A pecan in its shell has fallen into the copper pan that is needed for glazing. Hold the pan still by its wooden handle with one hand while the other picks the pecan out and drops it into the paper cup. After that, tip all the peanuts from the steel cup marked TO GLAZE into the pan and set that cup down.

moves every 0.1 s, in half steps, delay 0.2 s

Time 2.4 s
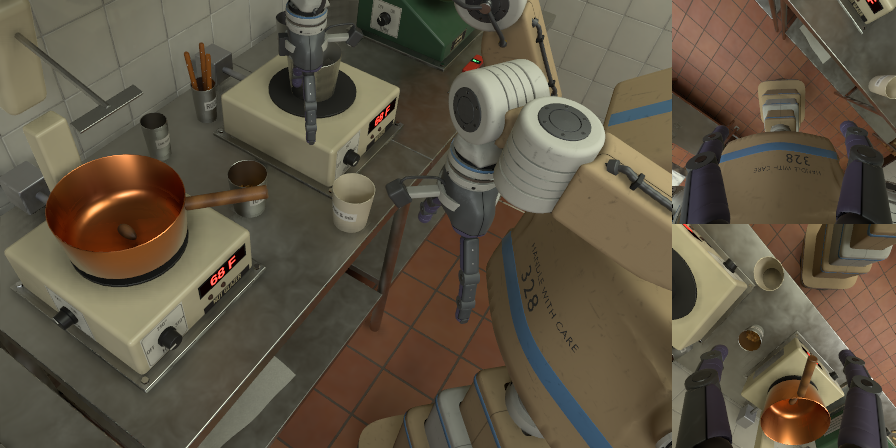C550 R499653440500600500519500402126t500426646i500574647e561590429 L544639353500600500481500598126t500575646i500426647e592591308

R504510498e499526507 L504512498e493528499
hold
hold
hold
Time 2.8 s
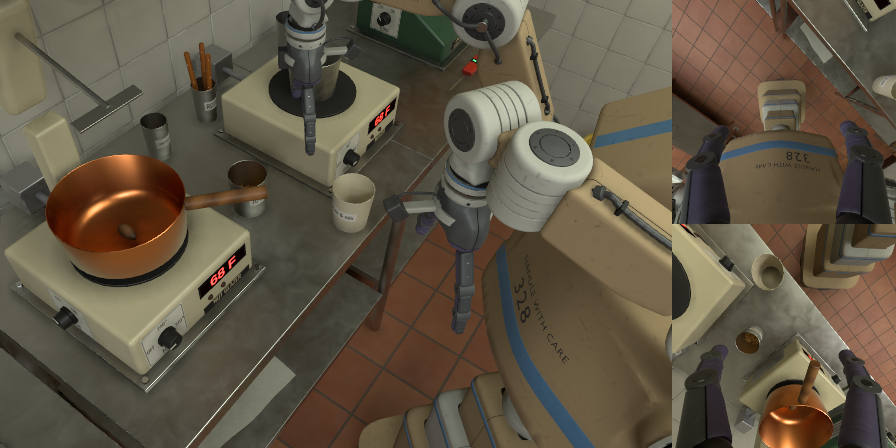C550 R499656440500600500519500402126t500426646i500574647e562595430 L544643353500600500481500598126t500575646i500426647e592596308

hold
R497502495503478505500t500504500i500496500e484508486 L486512507513496504500t500496500i500505500
R490506489507454510500t500512500i500488500 L470524520525494510500t500488500i500512500
R488508486507446510500t500512500 L464528523531492511500t500488500i500512500
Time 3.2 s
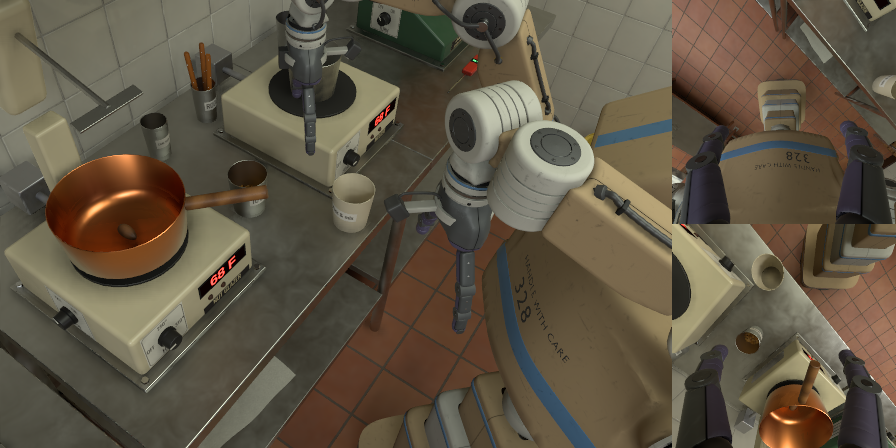C550 R499657440499600501525501403126t500427646i500573647e561595428 L543644354499600503480496598126t500574646i500427647e592596307

R488508486507444510500t500510499i500490499 L465528525531492511500t500490500i500511500
R489506488507444510500t500507500i500490500 L465526525531492511500t500493500i500511500
R487506489508446512500t500505500i500489500 L465526525531492511500t500495500i500511500e499496485
R487508489508446512500t500505500i500488500 L465526525531492511500t500495500i500511500e496498479
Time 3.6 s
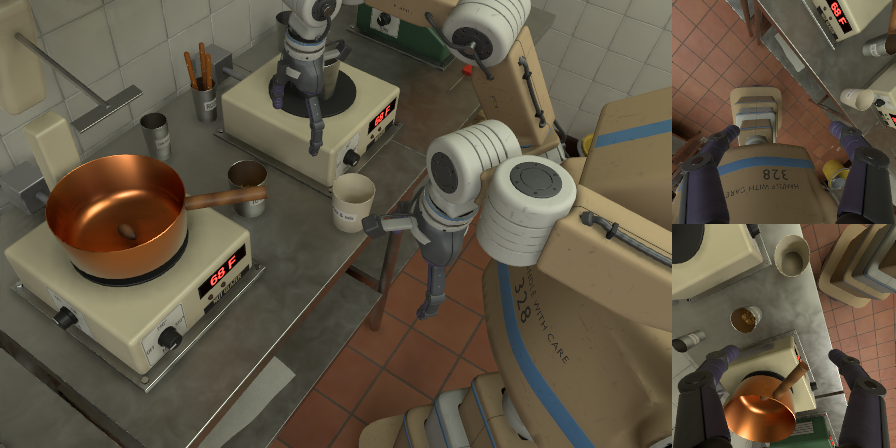C550 R495659438490599504562509422101t500441646i500558647e559597419 L534650360491597525476474593101t500559646i500442647e593595305

R489506488508444512500t500506500i500489500 L464528525531492513500t500494500i500511500e488500477
R489506488507446510500t500507500i500489500 L464528525531490513500t500493500i500511500e484504477
R487506489507446510500t500508500i500488500e495508482 L464528525531490513500t500492500i500504500e476508476
R487508489508444512500t500508500i500489500e497506486 L464528525531492513500t500492500i500505500e468512474
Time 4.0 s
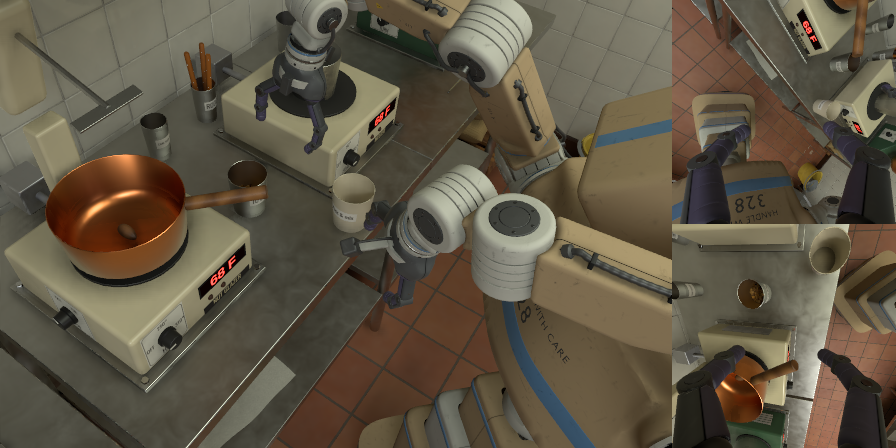C550 R492660436482598504584518449083t500447646i500546647e558599413 L527656366483589542473455585083t500553646i500454647e592595302

R487506489506444512500t500508500i500495500 L464528525531492513500t500492500e461516473
R488508490508444512500t500508500i500496500 L464530525531492511500t500497500i500501500e454522472
R488508490508446512500t500508500 L464528525531490511500t500496499i500512498e450528472
R486506489508444512500t500502500i500494499e491504505 L464530525531490511500t500496500i500501500e445536472
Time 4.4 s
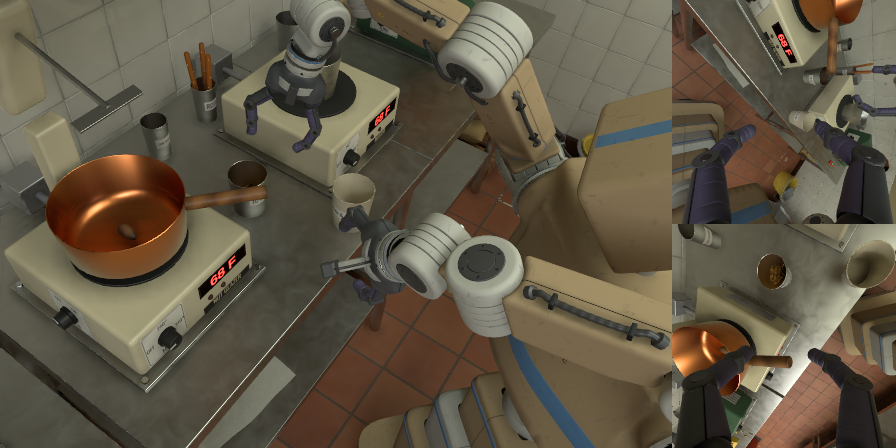C550 R488663433473596499596527492061t500458646i500536647e557600408 L517662373472574561473433569067t500543646i500460647e584598295

R486506489507444510500t500511498i500480495e497498515 L466530526531492513500t500490499i500514498e442542474
R488506490507444510500t500504499i500495499e493500517 L466530526531492513500t500498500i500496500e438552476
R488506490508446512500t500502500i500505501e487506514 L466528526531492511500t500501500e437560478
R487508489508444512500t500498501e483508515 L465530527531492511500i500492501e435572479
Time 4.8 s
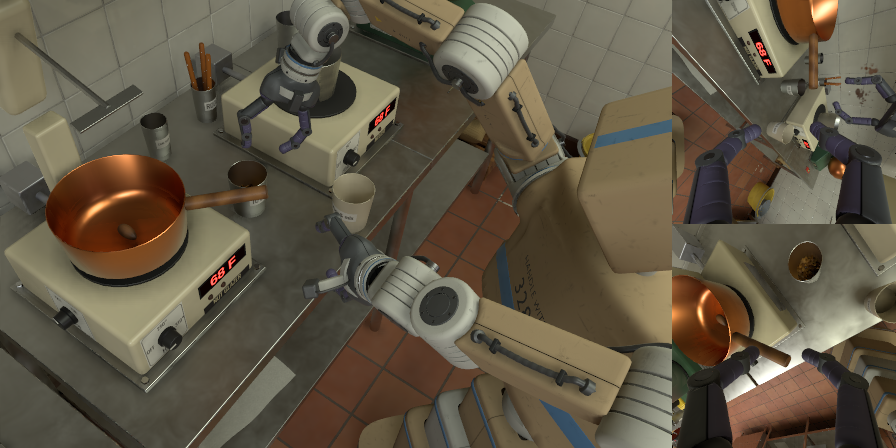C550 R484665431467594492589534532039t500467645i500523644e556601409 L509669379462556573476417551051t500536646i500469646e572606290

R486506489506444512500e486502525 L464528525531492511500e437578483
R487506489505444511500e486504530 L464528525531490511500e440586488
R487506489508444512500e479510529 L468526525529490512500
R487506489508446512500i500501500e480510531 L482516514517494507500
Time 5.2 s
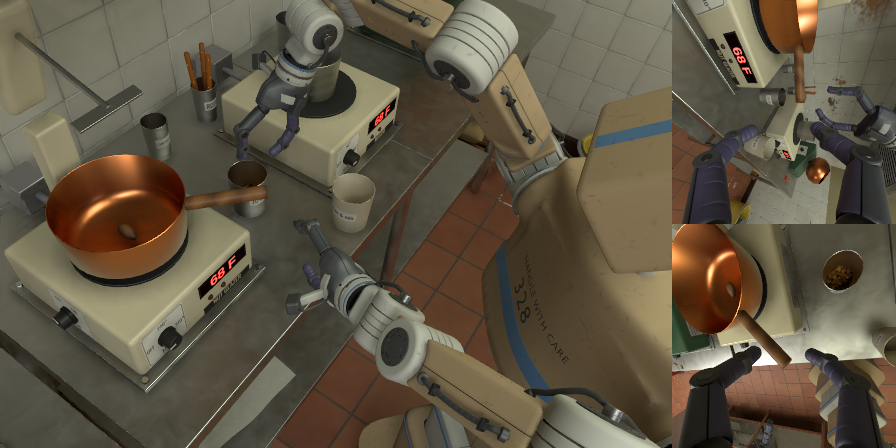C550 R481667429465592482565537567051t500465646i500533647e553601414 L500675385454536581480407530062t500539646i500461647e559622287

R486506489508446512500e482508539 L496504505508498503500
R486506491508446512500
R488506490507444510500 L505498497
R486506489505444511500e475518547
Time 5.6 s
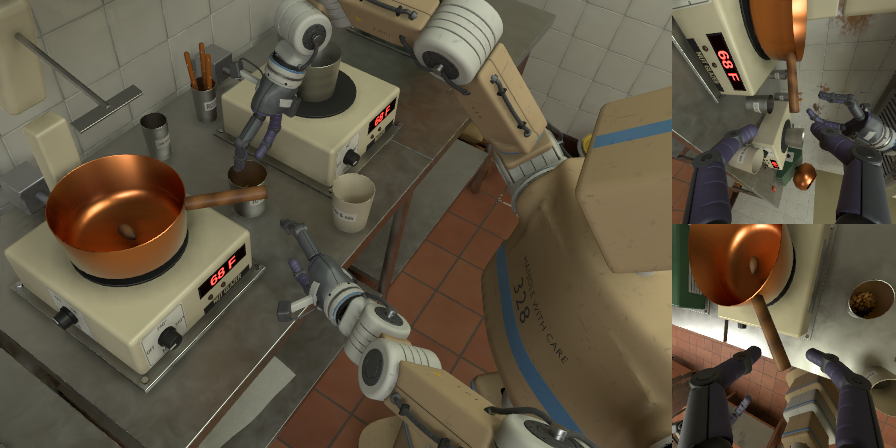C550 R477669427467591474530536588052t500465646i500534647e550603420 L497677388450528582483404522062t500539646i500461647e556628287

R486506489505448511500e476520546
R492502493504468507500
hold
hold
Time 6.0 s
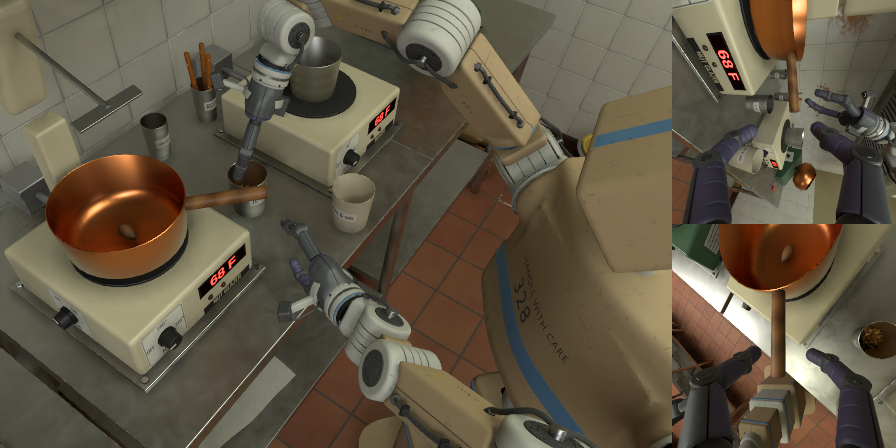C550 R474671425472590467496534594052t500465646i500534646e546606428 L497677387450528582482404522062t500539646i500461647e556628287

hold
hold
hold
R505498497 L504496498
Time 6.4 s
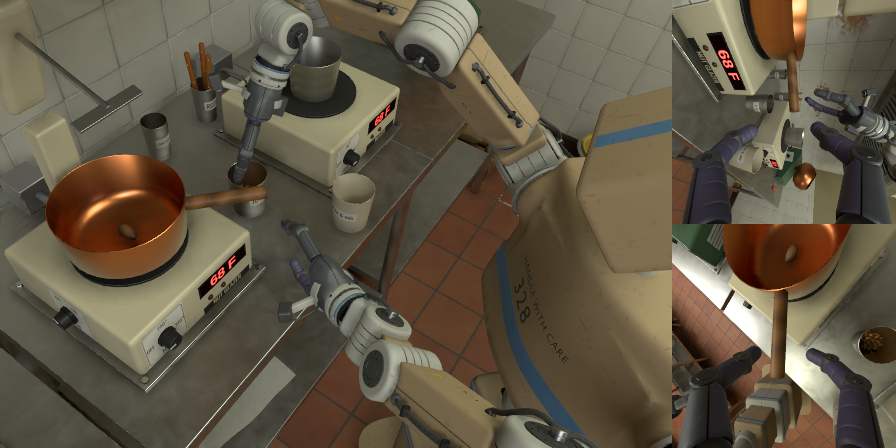C550 R474670425471590467495534594052t500465646i500534646e546606428 L497677387450528582483404522062t500539646i500461647e556628287

R507496496 L505496497
hold
R505496497 L504496498
hold
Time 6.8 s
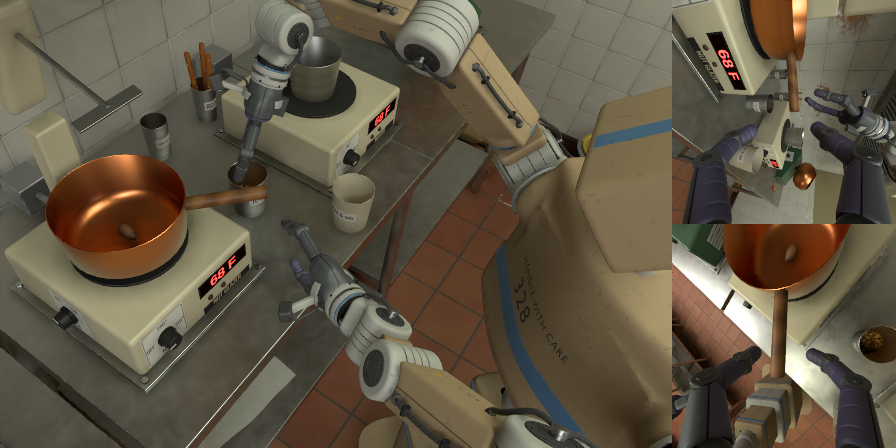C550 R474670425471590467496534594052t500465646i500534646e546606427 L497677387450528582482404522062t500539646i500461647e556628287

hold
R494522480501502502500t500505500i500495500
R486546464501506502500
R481554463t500505500i500495500
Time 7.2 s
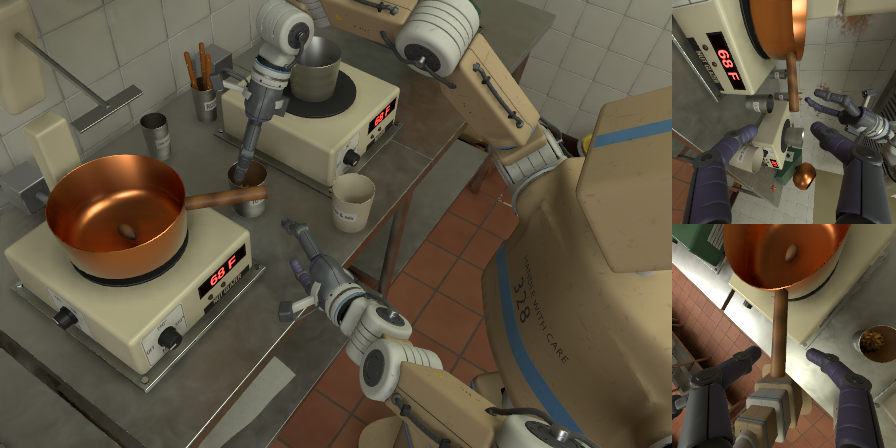C550 R474672424471590467496534594050t500466646i500533647e545607426 L498677387450528582483404522062t500539646i500461647e556628287

R485548474t500505500i500495500
R494530488t500505500i500495500
Rt500505500i500495500
Rt500505500i500495500
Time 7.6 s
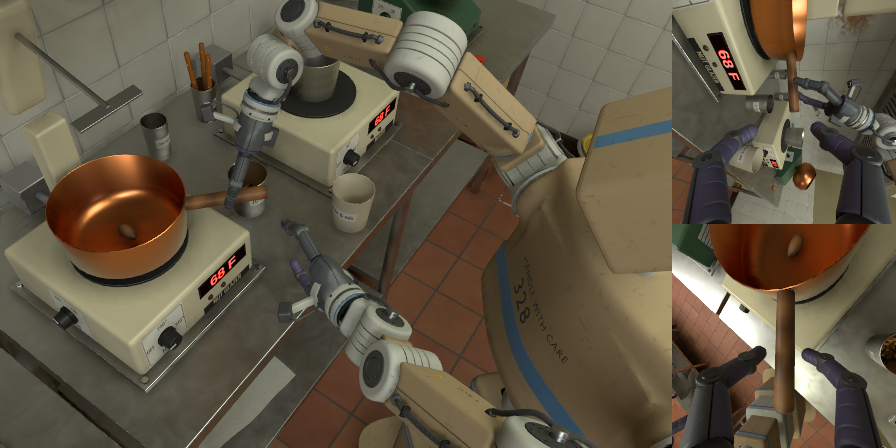C550 R470682418470590468498533594037t500473646i500527647e541611420 L497677387450528582482404522062t500539646i500461647e556628287

R504496498t500505500i500495500
Rt500505500i500495500
Rt500505500i500495500
Rt500505500i500495500
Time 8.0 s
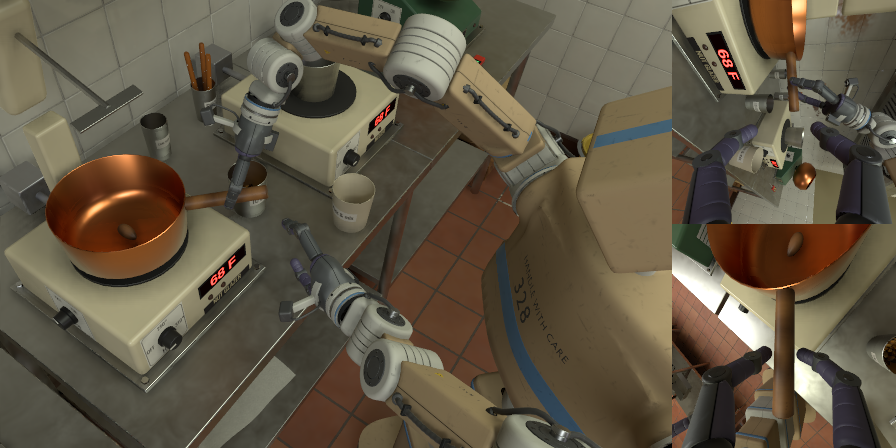C550 R470682418470590468498533594025t500479646i500521647e541611419 L497677387450528582483404522062t500539646i500461647e556628287

R504496498t500505500i500495500
Rt500504498i500495498
Rt500510496i500485494
Rt500516493i500476489
